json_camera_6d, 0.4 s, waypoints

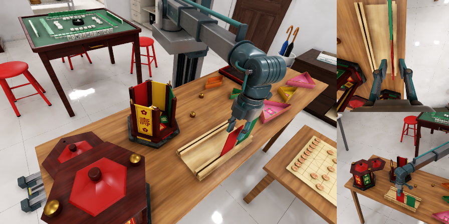R 228 66 569, -3 74 67, 58 56 -59, 30. Base. Camera 577, 5 -72 -69
{"arm": {"position": [0.228, 0.066, 0.569], "rotation": [0.812, -0.375, 0.447, 0.583, 0.561, -0.588], "gripper": 0.030}, "base": [0.000, 0.000, 0.000]}

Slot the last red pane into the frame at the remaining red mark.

{"arm": {"position": [0.228, 0.074, 0.577], "rotation": [0.812, -0.374, 0.448, 0.583, 0.561, -0.588], "gripper": 0.030}, "base": [0.000, 0.000, 0.000]}
